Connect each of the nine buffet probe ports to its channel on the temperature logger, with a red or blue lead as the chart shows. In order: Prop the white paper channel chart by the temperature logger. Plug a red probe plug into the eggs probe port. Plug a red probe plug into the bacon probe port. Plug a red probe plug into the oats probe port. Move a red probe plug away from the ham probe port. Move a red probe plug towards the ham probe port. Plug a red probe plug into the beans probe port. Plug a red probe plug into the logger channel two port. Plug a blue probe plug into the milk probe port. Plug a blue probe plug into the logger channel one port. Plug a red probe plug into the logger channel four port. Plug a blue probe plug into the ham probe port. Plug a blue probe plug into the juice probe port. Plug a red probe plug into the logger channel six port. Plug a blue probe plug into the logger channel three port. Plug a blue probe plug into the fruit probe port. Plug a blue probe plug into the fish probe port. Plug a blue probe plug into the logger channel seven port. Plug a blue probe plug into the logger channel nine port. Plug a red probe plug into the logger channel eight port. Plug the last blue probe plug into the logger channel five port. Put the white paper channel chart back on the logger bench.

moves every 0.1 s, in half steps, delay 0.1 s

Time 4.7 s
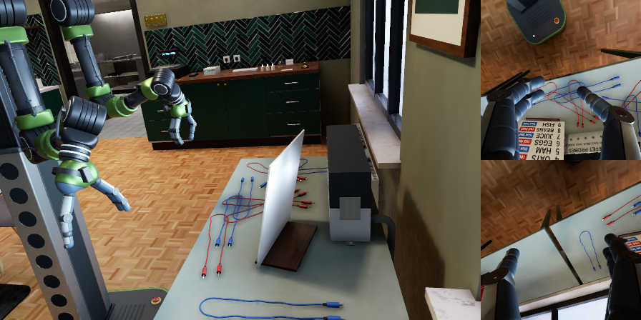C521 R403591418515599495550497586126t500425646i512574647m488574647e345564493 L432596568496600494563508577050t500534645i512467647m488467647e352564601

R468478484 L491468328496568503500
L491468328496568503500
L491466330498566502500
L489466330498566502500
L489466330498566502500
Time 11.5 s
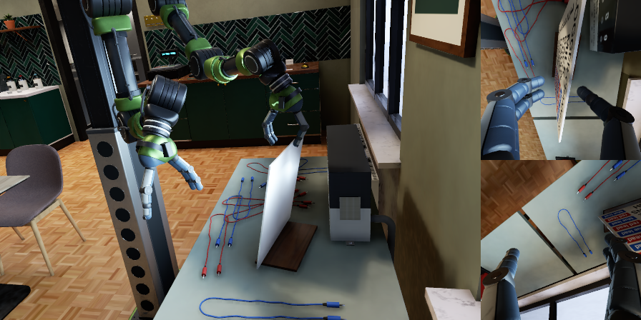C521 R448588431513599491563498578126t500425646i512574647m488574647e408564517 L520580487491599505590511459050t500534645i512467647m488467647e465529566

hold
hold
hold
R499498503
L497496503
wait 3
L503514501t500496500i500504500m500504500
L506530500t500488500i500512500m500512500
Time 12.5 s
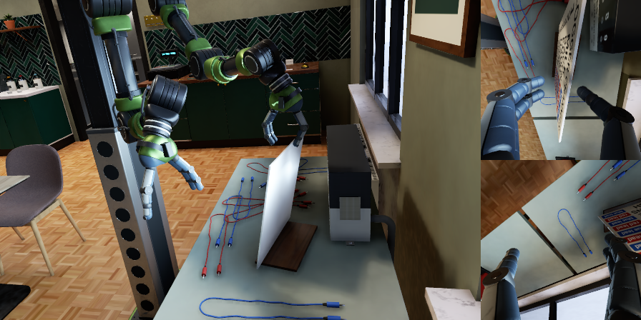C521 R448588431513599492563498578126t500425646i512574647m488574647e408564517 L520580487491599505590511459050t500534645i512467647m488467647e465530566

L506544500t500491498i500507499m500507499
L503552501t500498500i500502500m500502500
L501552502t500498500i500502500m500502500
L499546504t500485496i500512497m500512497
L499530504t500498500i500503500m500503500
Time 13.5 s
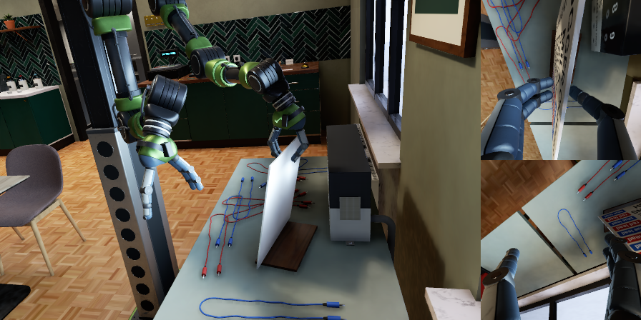C521 R448588431513599491563498578126t500425646i512574647m488574647e408564517 L521592487491599505590511459024t500521645i512480646m488480646e465528566

L497498503t500496500i500504500m500504500
hold
Lt500496500i500505500m500505500
Lt500496500i500505500m500505500
Lt500496500i500504500m500504500
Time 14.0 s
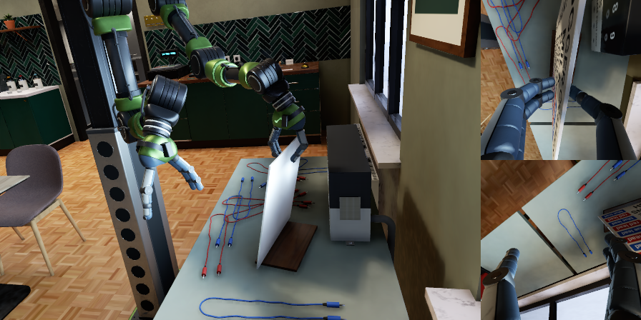C521 R448588431513599492563498578126t500425646i512574647m488574647e408564517 L521592487491599505590511459017t500518645i512484646m488484646e465529566

Lt500496500i500505500m500505500
Lt500496500i500505500m500505500
Lt500496500i500505500m500505500
Lt500496500i500505500m500505500
Lt500496500i500505500m500501500
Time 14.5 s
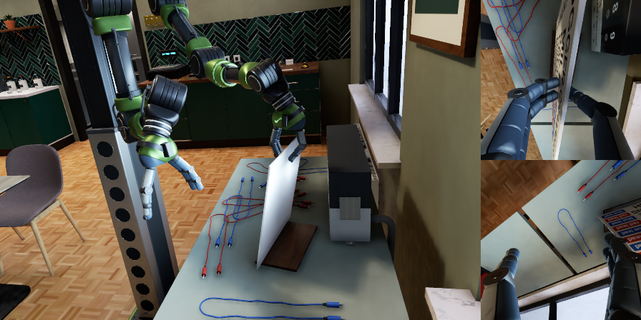C521 R448588431513599491563498578126t500425646i512574647m488574647e408564517 L521592487491599505590511459004t500511645i512490647m488490647e465529566

Lt500500501i500501499
Lt500488494i500510495m500511495
Lt500476485i500520489m500521489
Lt500468477i500527484m500528484
Lt500470479i500526485m500527485
L499496503t500471480
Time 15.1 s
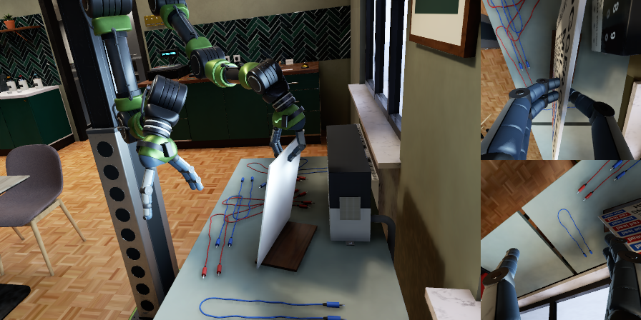C521 R448588431513599492563498578126t500425646i512574647m488574647e408564517 L521593487490599505590511459000t500508644i512492646m488492646e465529566

hold
hold
hold
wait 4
L497476503
L497454503
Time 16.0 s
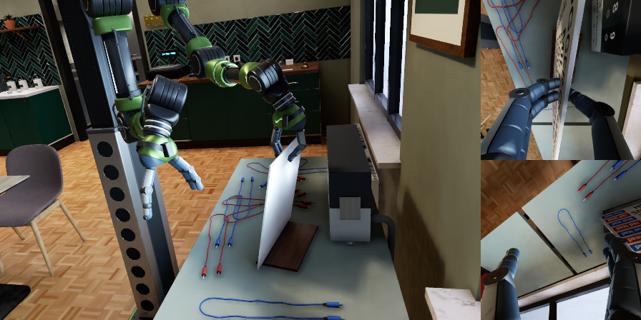C521 R448588431513599492563498578126t500425646i512574647m488574647e408564517 L521593487490599505590511459000t500508644i512492646m488492646e466528566

L494428502497496499500
L491408503497494499500
L483382506499490498500
L477362508500488500500
L473348509500486500500
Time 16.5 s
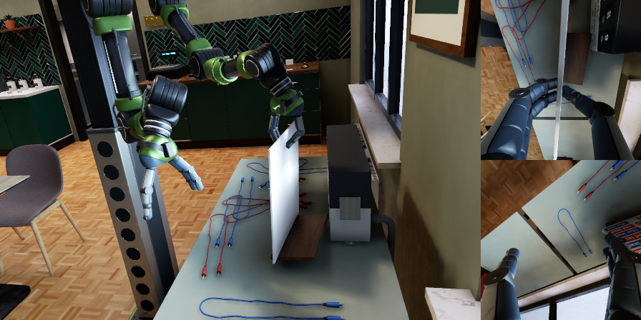C521 R448588431513599492563498578126t500425646i512574647m488574647e408564517 L520580487491599504592510461000t500507644i512492646m488492646e464530566

L472344509500484500500
L472340509500484500500
L473338509500484500500
L473338509500484500500
L476340510500484500500
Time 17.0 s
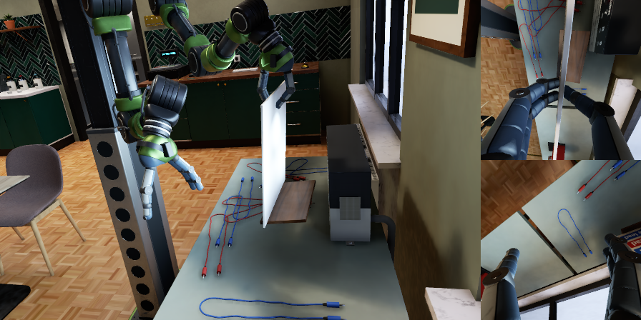C521 R448588431513599492563498578126t500425646i512574647m488574647e408564517 L515550488491600503595510471000t500507644i512492646m488492646e464525562

L497354524501486502500
L526376540503488501500
L561416558
L586452569502494499500
L601480576
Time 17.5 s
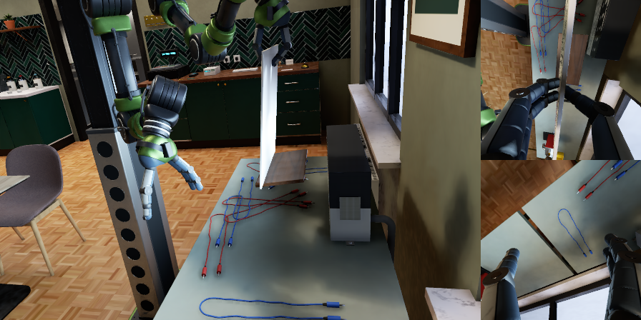C521 R448588431513599492563498578126t500425646i512574647m488574647e408564517 L516524492490599502597511480000t500507644i512492646m488492646e469515557

L606492579
L608496578499500498500
L608498578
L606498579
L606498579
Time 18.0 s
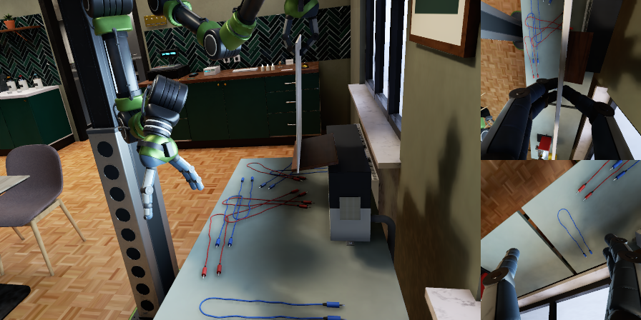C521 R449588431513599492563498578126t500425646i512574647m488574647e408564517 L540523509490599502598511481000t500507644i512492646m488492646e483513566

L606498579t500472481i500527484m500527484
L605498577
L598498573
L586498564
L564506548
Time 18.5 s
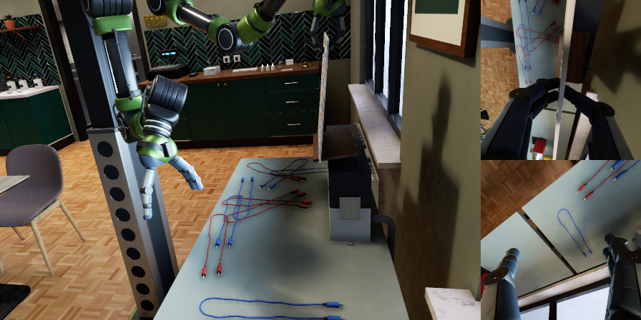C521 R448588431513599491563498578126t500425646i512574647m488574647e408564517 L560524522489599502598511481000t500507644i512492646m488492646e492510573

L543516534
L521524520
L509528510
L508528504
L515522501
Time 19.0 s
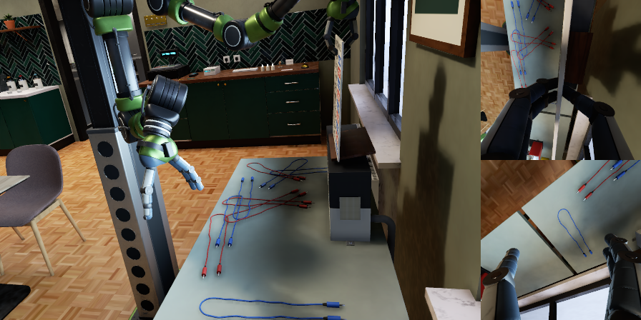C521 R448588431513599492563498578126t500425646i512574647m488574647e408564517 L569528528490599502598510481000t500507644i512492646m488492646e496509577

L525512500
L533506498
L537504496
L535502497
L523502499
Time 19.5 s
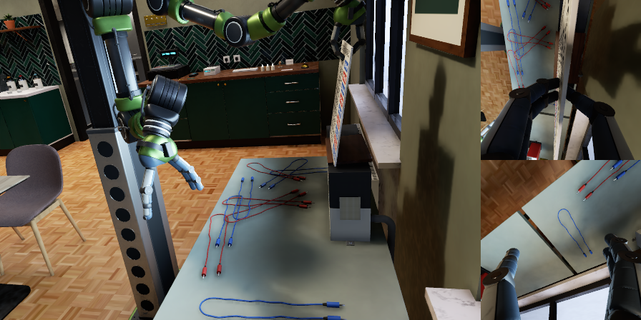C521 R448588431513599491563498578126t500425646i512574647m488574647e408564517 L575532527490599502598511481000t500508644i512492646m488492646e498505577

L511500503
hold
hold
hold
hold
hold
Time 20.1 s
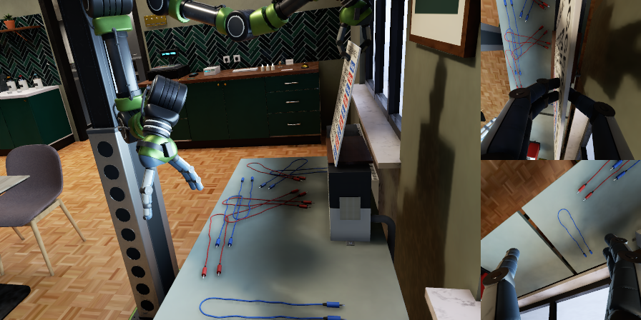C521 R448588431513599492563498578126t500425646i512574647m488574647e408564517 L578533527490599502598510481000t500508644i512492646m488493646e499502577

hold
L497498505
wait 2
L497500503t500485492i500514493m500514493
Lt500499500i500501500m500501500
Lt500501500i500498500m500498500
Lt500502499i500497500m500497500
L495502504t500502499i500496500m500496500
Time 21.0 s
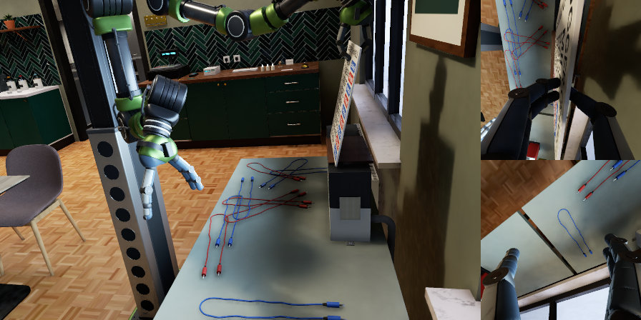C521 R448588431513599491563498578126t500425646i512574647m488574647e408564517 L578532527490599502598510481003t500511645i512491646m488491646e499502577

Lt500507500i500491500m500491500
Lt500518501i500483501m500483501
Lt500518501
Lt500510501
Lt500502500
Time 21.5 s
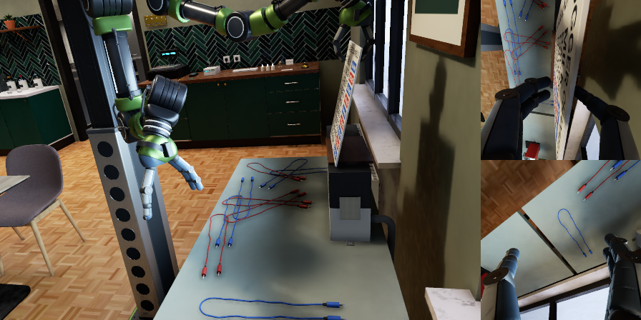C521 R448588431513599491563498578126t500425646i512574647m488574647e408564517 L578533527490599502598510481039t500530645i512474647m488474647e499503577

Li500498500m500498500
Lt500499500
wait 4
L497484503
L497462503
L495438504
L487424506
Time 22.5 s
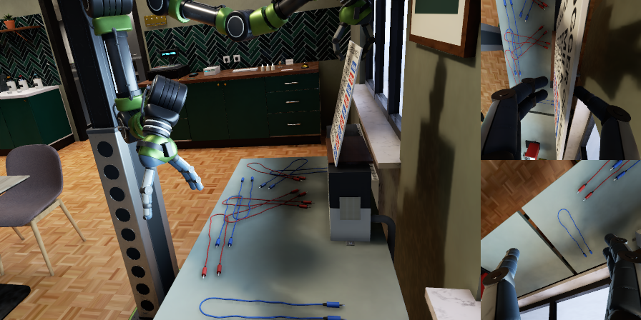C521 R448588431513599491563498578126t500425646i512574647m488574647e408564517 L578531527490600502598510481040t500529645i512472647m488472647e499502577

L465430509
L432450516
L410472521
L406488522
L424494519
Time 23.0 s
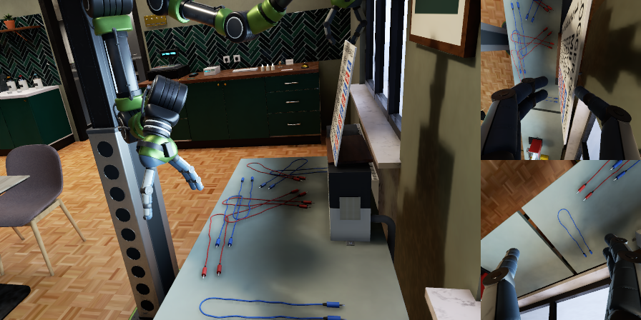C521 R448588431513599492563498578126t500425646i512574647m488574647e408564517 L568519529491600502598509481041t500530646i512472647m488472647e496508576

hold
L477500508
hold
Lt500498500
hold
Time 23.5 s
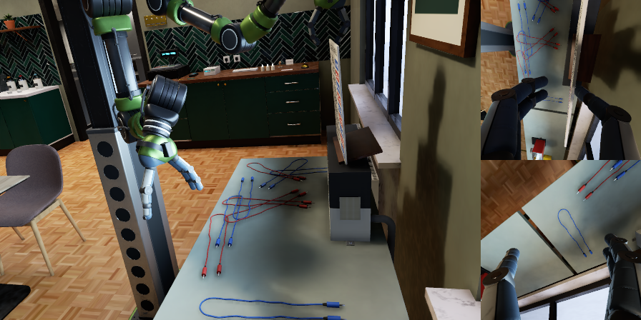C521 R448588431513599492563498578126t500425646i512574647m488574647e408564517 L561519530490600502598510481041t500530646i512472647m488472647e494512576

E501502
E508517
E520539
E528556
E526553
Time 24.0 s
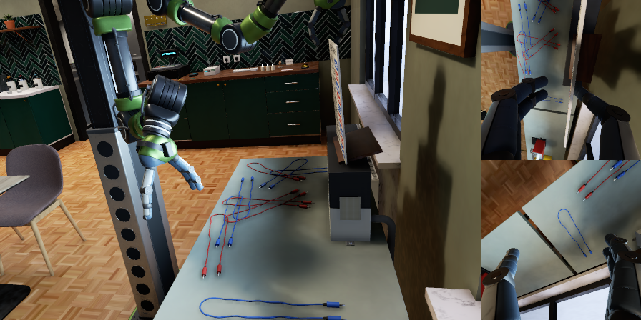C521 R448588431513599491563498578126t500425646i512574647m488574647e408564517 L561519530490599502598510481040t500529646i512472647m488472647e494512576

hold
hold
hold
hold
hold
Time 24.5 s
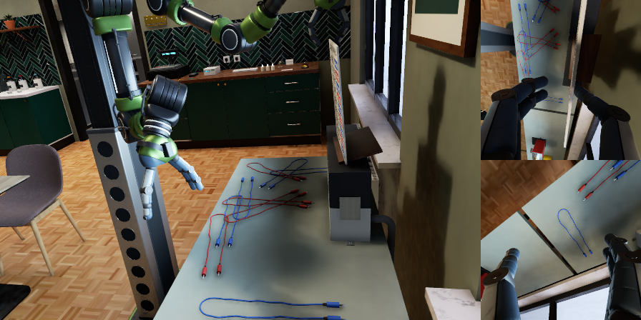C521 R448588431513599492563498578126t500425646i512574647m488574647e408564517 L561519530490599502598510481040t500529646i512472647m488472647e494512576

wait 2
Lt500502500i500498500m500498500
Lt500512503i500488503m500488503
Lt500526504i500472504m500472504
Lt500535501i500466501m500466501
Lt500531497i500470497m500469497
Lt500521496i500479496m500479496
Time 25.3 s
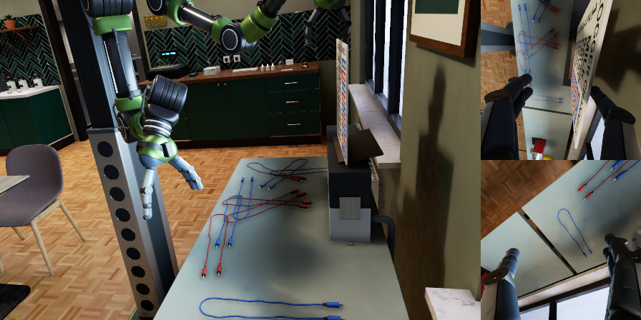C521 R448588431513599491563498578126t500425646i512574647m488574647e408564517 L561519530490600502598510481102t500561649i512442650m488442650e494512576

Lt500511497
Lt500505498
Lt500502499
hold
Lt500499501
hold
Lt500497502
hold
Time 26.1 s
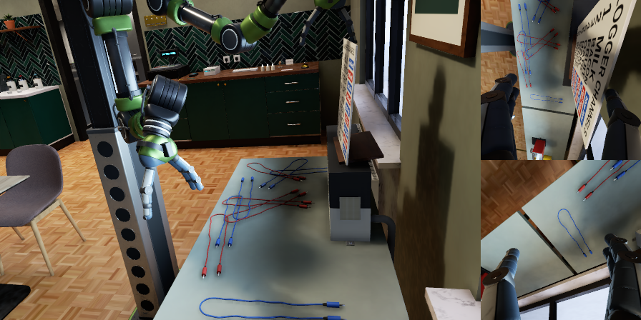C521 R448588431513599491563498578126t500425646i512574647m488574647e408564517 L561519530490600502598510481126t500578645i512426647m488427647e494512576

Lt500496502
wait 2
Lt500497501
L495502507500498500500t500498500i500504499m500504499
L482516522498490500500t500499500i500512500m500511500
L468534543498480498500m500511500
L447558572498464498500i500511499m500511499
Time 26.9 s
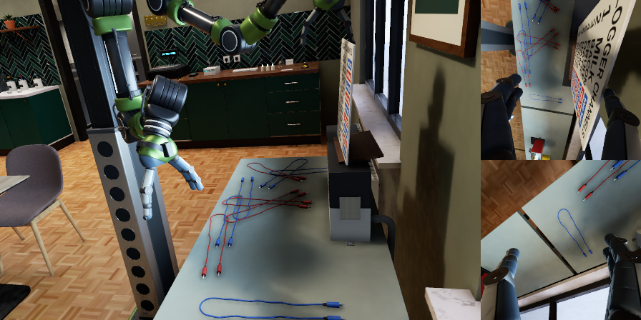C521 R448588431513599492563498578126t500425646i512574647m488574647e408564517 L559521532491600501598509485122t500576645i512437647m488437647e492515578

L431578595495452497500i500510499m500510499
L422592609495444497500i500511499m500511499
L417600616495442497500i500512500m500512500
L420604618495438497500i500513496m500513496
L422606618495438497500i500513491m500513491
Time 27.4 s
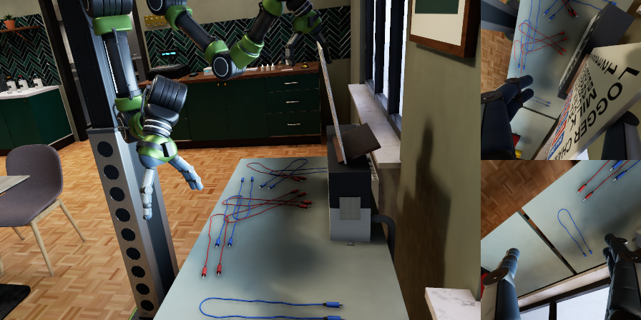C521 R448588431513599492563498578126t500425646i512574647m488574647e408564517 L546537550494600495598507517106t500575645i512452646m488452646e482534587

L425608617495436497500i500514485m500514485
L427610616495436497500i500512488m500512488
L429614616495434497500i500511494m500510494
L434626617496432499500i500510498m500510498
L442626616496430499500i500505500m500500499
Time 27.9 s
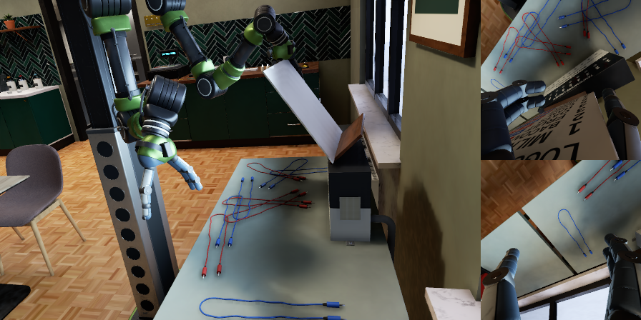C521 R448588431514599492563498578126t500425646i512574647m488574647e408564517 L532558573501599489582505557086t500575645i512473631m488472631e463554605

L445626615496428501500i500505499
L447626615496428501500t500485504i500506497m500507497
L447626613496428501500t500468506i500512494m500515494
L449626610496428499500t500456504i500515492m500520492
L450626608498426498500t500464499i500513494m500515494
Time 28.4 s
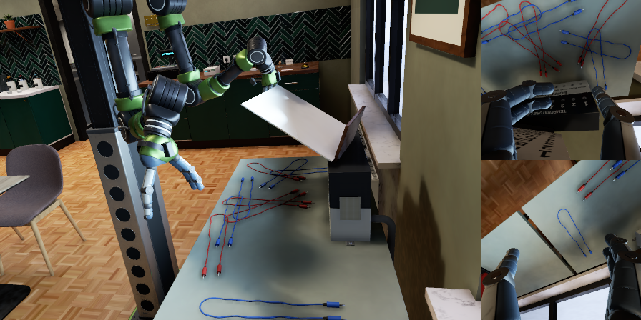C521 R449588431513599491563498578126t500425646i512574647m488574647e408564517 L521584595508599488545507589052t500553651i512485627m488483627e441563622

L456630605498424500500t500475494i500509497m500510497
L459634602498422500500t500486493i500504500m500504500
L463636599500422500500t500486490m500501502
L466640596500420502500i500500501
L468638594502420502500t500528500i500484508m500485508
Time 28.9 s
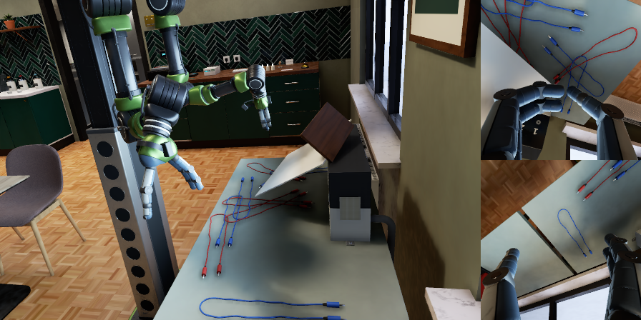C521 R448588431513599491563498578126t500425646i512574647m488574647e408564517 L513614618514599493488509599001t500513640i512496623m488495624e425564630

L471636589502422502500t500522492m500485507
L476616574504434501500t500512488
L483590556504448501500t500497488
L491554535502466502500t500492494i500498500m500498500
L493528518t500491499
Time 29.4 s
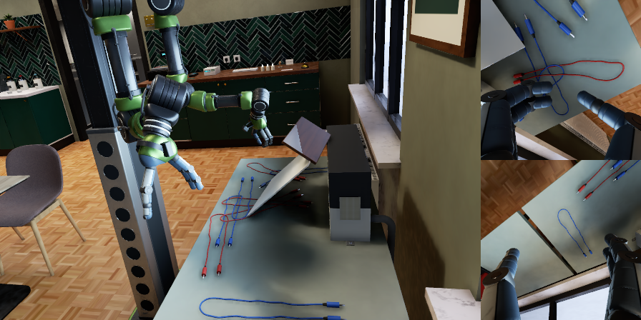C521 R448588431513599491563498578126t500425646i512574647m488574647e408564517 L509635631514599500449507586033t500531630i512480631m488481631e425564629

Lt500495500
Lt500495500
Lt500493496i500505498m500505498
Lt500486492i500511495m500510495
Lt500500501i500499501m500499501
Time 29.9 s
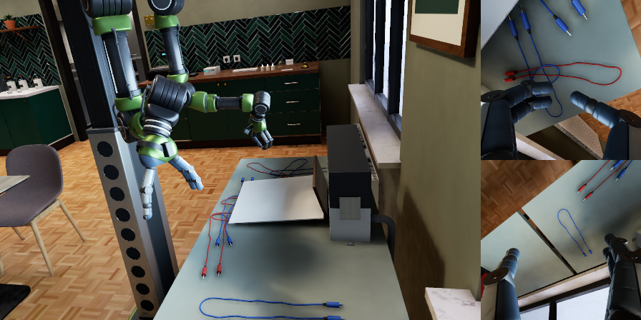C521 R448588431513599491563498578126t500425646i512574647m488574647e408564517 L508637633514599501445507583020t500520628i512482629m488483630e426564629

L500498500m500495502
L502498498
hold
L500500498i500499500
hold
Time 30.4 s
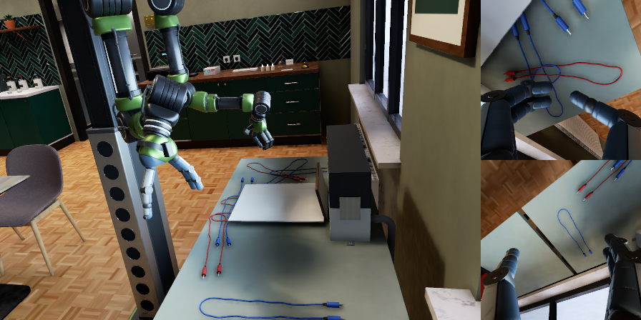C521 R448588431513599491563498578126t500425646i512574647m488574647e408564517 L509637632514599501445507583024t500521630i512480631m488480631e427564629

hold
hold
B502498500
B506491500
B512480500
B518469500
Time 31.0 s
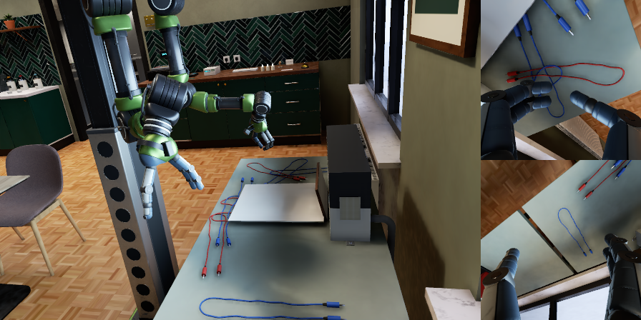C521 R450587428514599491563499578126t500425646i512574647m488574647e410564513 L510637629514599500445507583025t500521630i512480631m488480631e429564625

B524461500
B529454500
B532449500
B533446500
B534445500
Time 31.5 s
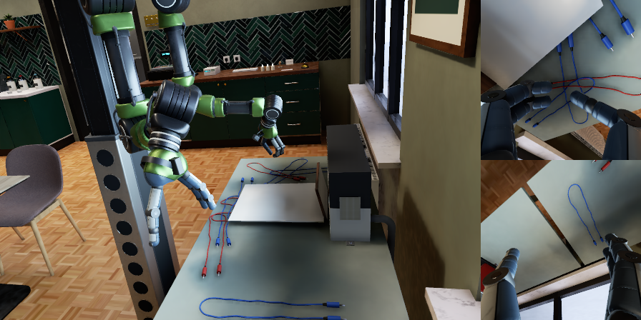C521 R459588402513599491563498578126t500425646i512574647m488574647e418564491 L520637603514599501445507583025t500521630i512480631m488480631e437564603

B533447500
B531450500
B527456500
B523463500
B518471500
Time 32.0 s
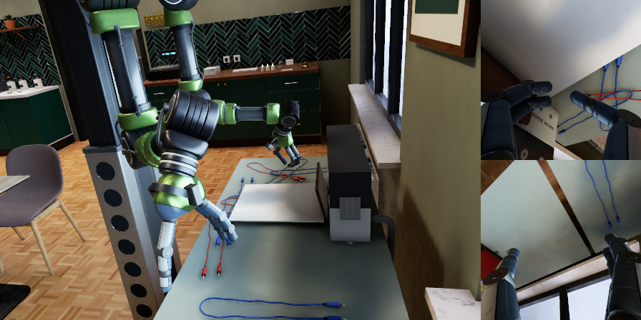C521 R471589371513599492563498578126t500425646i512574647m488574647e429564461 L531637573514599501445506583025t500521630i512480631m488480631e448564573

B512481500
B505491500
hold
hold
hold
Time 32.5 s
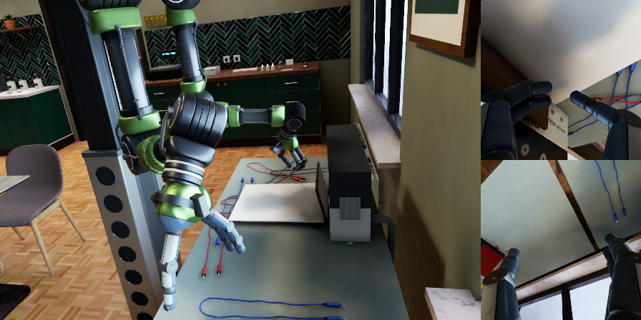C521 R473588365513599491563498578126t500425646i512574647m488574647e433564451 L533637566514599501445507583025t500521630i512480631m488480631e451564562

hold
hold
hold
hold
hold
